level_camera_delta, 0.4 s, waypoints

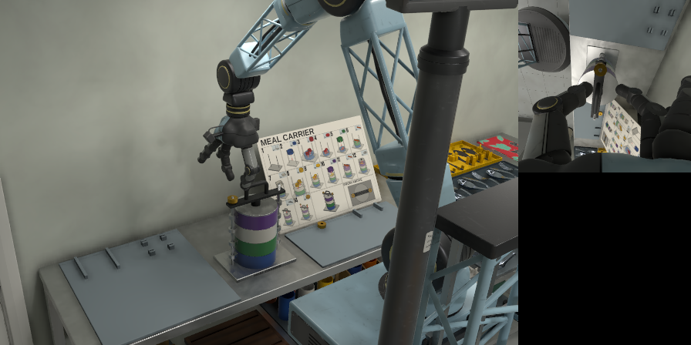R -40 696 1355, 0 100 0, -61 0 79, 40, tips 0 -33 176, 30 125 157, 0 30 178, -30 124 158. Base. Camera 972, 1 45 89, 100 -2 0

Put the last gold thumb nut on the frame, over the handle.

R542474552500496500499t500500500i500500500m500500500r500500500 B500500500
